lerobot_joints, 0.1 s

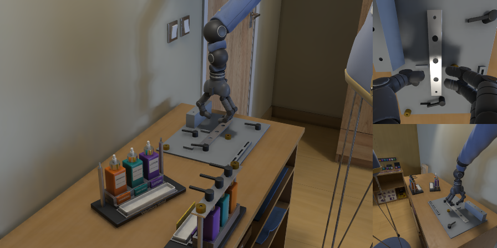R joints 87 77 -123 114 -56 -15 -23, 502 -548 76, 0 0 -100, -82 57 0, 41, tips 0 -33 158, 15 31 160, -15 31 160. Torso joints 874. Base. Camera 705 1090 841, -5 -90 -43, -100 5 1
{"j1.pos": 87.0, "j2.pos": 77.1, "j3.pos": -123.2, "j4.pos": 114.2, "j5.pos": -56.3, "j6.pos": -14.9, "j7.pos": -22.5, "grip.pos": 27, "thumb_x.pos": 0.0, "thumb_y.pos": -32.9, "thumb_z.pos": 158.0, "index_x.pos": 15.2, "index_y.pos": 30.8, "index_z.pos": 159.7, "middle_x.pos": -15.2, "middle_y.pos": 30.9, "middle_z.pos": 159.9, "t1.pos": 874.3, "forward.pos": 0.0, "left.pos": 0.0, "turn_left.pos": 0.0}

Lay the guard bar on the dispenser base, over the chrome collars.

{"j1.pos": 83.7, "j2.pos": 78.9, "j3.pos": -121.6, "j4.pos": 112.9, "j5.pos": -54.7, "j6.pos": -15.7, "j7.pos": -28.6, "grip.pos": 27, "thumb_x.pos": 0.0, "thumb_y.pos": -33.0, "thumb_z.pos": 158.0, "index_x.pos": 15.2, "index_y.pos": 31.4, "index_z.pos": 159.9, "middle_x.pos": -15.2, "middle_y.pos": 31.0, "middle_z.pos": 160.2, "t1.pos": 874.0, "forward.pos": 0.0, "left.pos": 0.0, "turn_left.pos": 0.0}
